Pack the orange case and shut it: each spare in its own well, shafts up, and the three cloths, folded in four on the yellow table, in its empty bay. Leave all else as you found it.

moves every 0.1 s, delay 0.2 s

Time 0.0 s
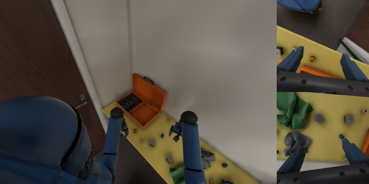C544 R565682334500600500415500552094e559646258 L470701355500600500415500552094e464657277 E532544

hold
E491502
E467507
E435513
E403520
E380524
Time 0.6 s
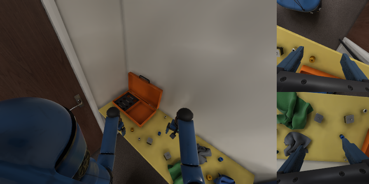C544 R561682337500600500413500549094e558646261 L464701354500600500412500548094e462657275 E529544

E370526
E376525
E396522
E428515
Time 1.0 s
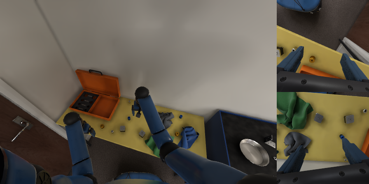C551 R498680354500600500400500496094e535644287 L407699318500600500400500496094e446655249 E498551

hold
hold
hold
hold
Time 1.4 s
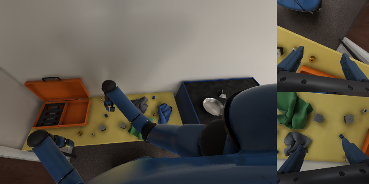C554 R462679347500600500406500466094e518643295 L386698286500600500406500466094e444654232 E480554

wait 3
B502500497
B507499489
B515498478
B522496468
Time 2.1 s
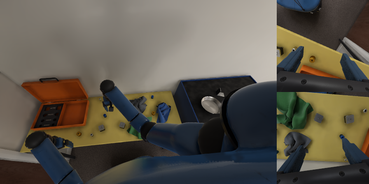C554 R461679347500600500406500465094e517643295 L386698285500600500406500465094e444654232 E480554

B527495461
B530494456
B530495455
B528495458
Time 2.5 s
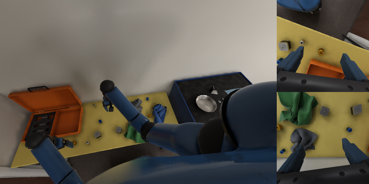C554 R461678348500600500406500465094e517643296 L386698285500600500406500465094e444654232 E480554

B524496463
B518497472
B511498482
hold
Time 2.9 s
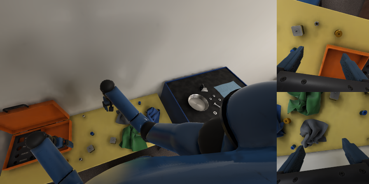C555 R461679347500600500406500465094e517643294 L386698284500600500406500465094e444654230 E480554

hold
hold
R500502498 L500502498
R500509501e500509500 L500509501e500509500
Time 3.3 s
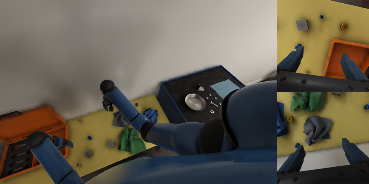C555 R461679347500600500406500465094e517643294 L386698284500600500406500465094e444654231 E480554

R500518502e500518500 L500518502e500518500
R500524501e500522500 L500523501e500522500
R500524500e501521499 L500524500e500521500
R500522499e501521500 L500523499e500520500
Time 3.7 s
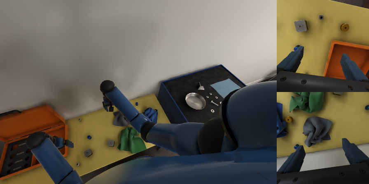C554 R461679347500600500406500465094e517645296 L386699285500600500406500465094e444656232 E480554

R500519499e500520500 L500520499e500520500
R500516499e500520501 L500516499e500520500
R500510500e499517501 L500510500e499518501
hold
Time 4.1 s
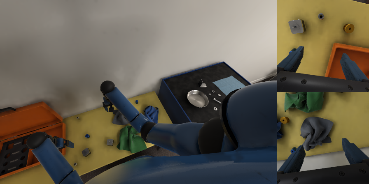C555 R461681347500600500406500465094e517645295 L386700284500600500406500465094e444655231 E480554

hold
hold
R501501499
hold
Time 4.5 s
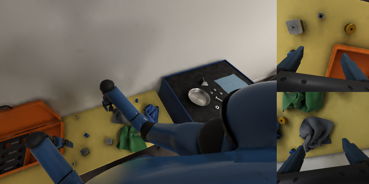C555 R461678347500600500406500465094e517643295 L386698284500600500406500465094e444654231 E480554

E507501
E529504
E556508
E574511
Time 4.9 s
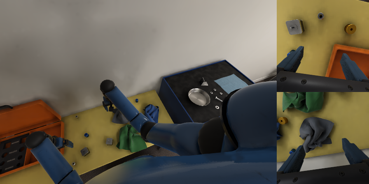C554 R461679347500600500406500465094e517643295 L386698285500600500406500465094e444654232 E480554

E570510
E546507
hold
hold
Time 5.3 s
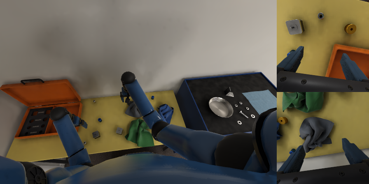C557 R493678355500600500400500492094e533643289 L403697315500600500400500492094e445654248 E495557

hold
hold
hold
hold
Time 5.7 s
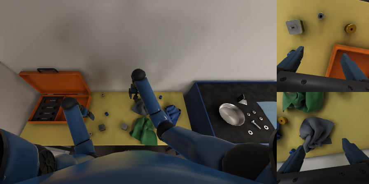C557 R502678355500600500400500500094e537643287 L410697322500600500400500499094e446653253 E500557

R506502502 L508499499500502500500
R514504505501500500493 L516499498500503500496
R521507507502500500500 L524499497500505500500
R527508508503500500486 L531499495500507500493
R532510509504500500500 L537498494500508500500
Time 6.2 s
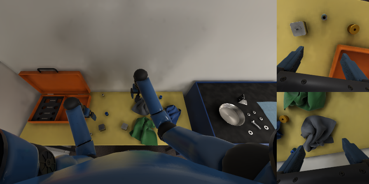C557 R507679357500600501400500500094e538643287 L415697322500600500400500503094e447654251 E500557

R535511511504500500489 L541498494500508500496
R537512512504500500500 L542499494500509500500
R537512513504500500494 L543499494500509499497
R537512513504500500500 L543498494500509499500
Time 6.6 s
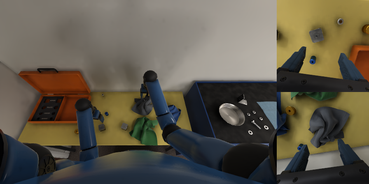C557 R521684361500600506400500499073e544645285 L431696320499600500401499515083e450654244 E500557

R537513512504500499493 L542498495500509499497
R535514512504500499500 L542499495500509499500
R533515513504500500500 L542498494500509499496
R528520515503501500500 L542498494500509499500
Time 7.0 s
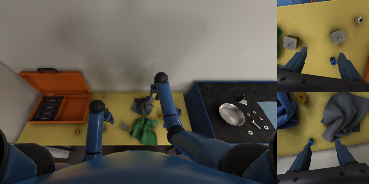C557 R535689366500599511400500499060e550647283 L448696317499600500404499527077e449653239 E500557

R522524516502501500496 L541499495500509499500
R515523515 L537499496500508499500
R511520513501500499500 L531499496499507499497
R507516510 L523499497499505500500
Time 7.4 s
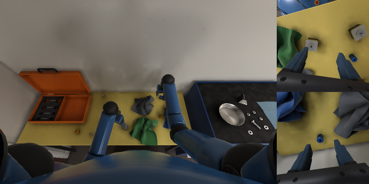C557 R549699374499599516400499500056e554646285 L468695315499600500409499542073e446653239 E500557

R505511507501500500500 L515499498500503500500
R503505503 L508499499
hold
hold
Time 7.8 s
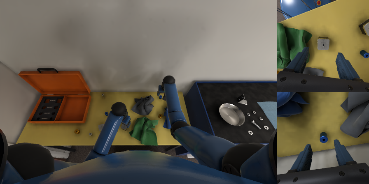C557 R552706378500599516400500500056e555644288 L477695313499600500412499548070e446653242 E500557

hold
hold
hold
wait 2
R501500500 L500499501
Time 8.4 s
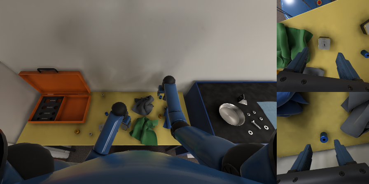C557 R552706378500599517400500500056e555644288 L478695314500600500412500548070e446653242 E500557

hold
L500500500
hold
R499503501500500500494
R497510502
R496516503
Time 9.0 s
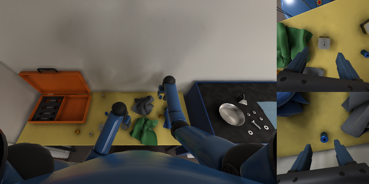C557 R552706378500599517400500500056e555644288 L478695314500600500412500548070e446653242 E500557

R497519503501500500500
R499519502501500500495
R500517500
R500511500
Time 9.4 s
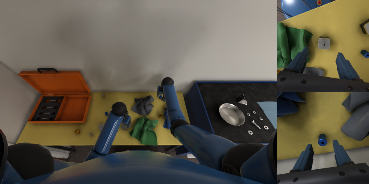C557 R551712379500599517400500500050e555643290 L478695314500600500412500548070e446653243 E500557

R500505500
hold
hold
R500499499500500500494
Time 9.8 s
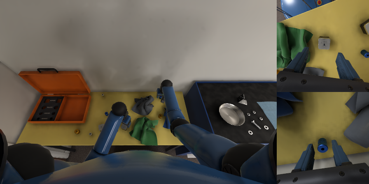C557 R551718379500599517400500500045e554643291 L478695314500600500412500548070e446653243 E500557

hold
hold
R500500500500500500494
hold
R500500500500500500494
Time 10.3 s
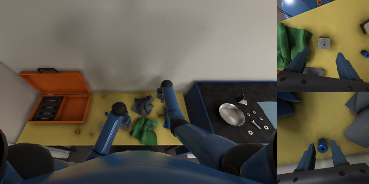C557 R551717379500599517400500500039e554643291 L478695314500600500412500548070e446653243 E500557

hold
R500499500500500500494
hold
R500500500500500500494
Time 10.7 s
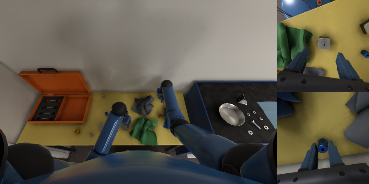C557 R551718379500599517400500500028e554643291 L478695314500600500412500548070e446653243 E500557

R500500500
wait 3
R500492500
R500483500
R501476499
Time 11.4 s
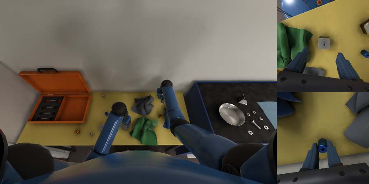C557 R551718379500599517400500500023e554643291 L478695314500600500412500548070e446653243 E500557

R503472498
R510471495500501500500
R518474492500502500500 L502500500
R527480488500503500500 L508500502500501500500
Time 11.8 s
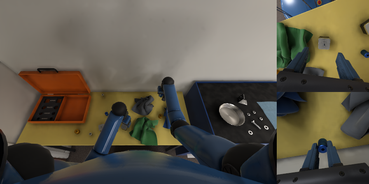C557 R551708379500598517400500500023e555644289 L478695314500600500412500548070e446653243 E500557

R535485485499504500500 L514500504500503500497
R538487484499504500500 L522500505500504500500
R537488483500504499500 L529500507500504499500
R537488483500504499500 L534500509500505499500
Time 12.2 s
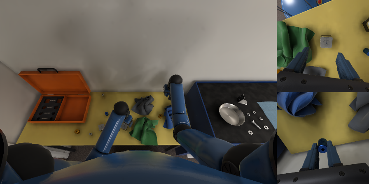C557 R563698374500598517400500504023e559646284 L481695315500600500413500549070e447654245 E500557

R536488484500505500500 L538500510500506500500
R532489486500504500500 L540500510500507500500
R527491488499503499500 L540501510500507499496
R520493491 L539501511500506499500
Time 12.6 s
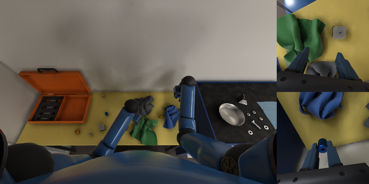C557 R579693367502598518401500511023e563648279 L496695319499600500417500556067e453653254 E500557

R513495495500501500500 L539500511500506499500
R506497497500501500500 L540500511500506499500
L540500510500506500497
R500500500 L539502511500507500500
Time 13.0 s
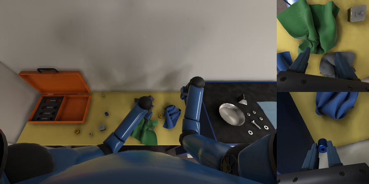C557 R588690363502599517401500514023e565648278 L513695323500600500423500564063e462651264 E500557

L538505512500506499500
L535510512
L531514513500501499500
L526516513
